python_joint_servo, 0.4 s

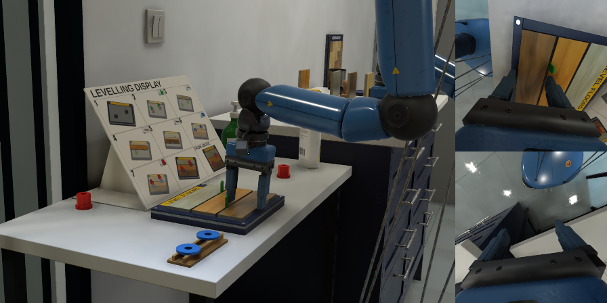R joints 5 -23 136 0 -113 -5, 279 -233 1025, 0 0 -100, 0 100 0, 94. L joints 5 -16 113 -1 -93 -79, 351 240 928, 7 2 -100, 96 28 7, 62. Torso joints 845. Base. Camera -417 1165 1290, 65 -73 -21, -74 -67 2
right.servo_j([0.088, -0.402, 2.366, 0.000, -1.964, -0.088])
right.gripper.move(0.094)
left.servo_j([0.081, -0.277, 1.965, -0.012, -1.619, -1.373])
left.gripper.move(0.062)
torso.move(0.845)
base.move(0.000, 0.000, 0.000)

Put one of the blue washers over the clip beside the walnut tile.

right.servo_j([0.086, -0.402, 2.366, -0.001, -1.964, -0.086])
left.servo_j([0.266, -0.256, 2.054, 0.002, -1.776, -1.549])
left.gripper.move(0.059)
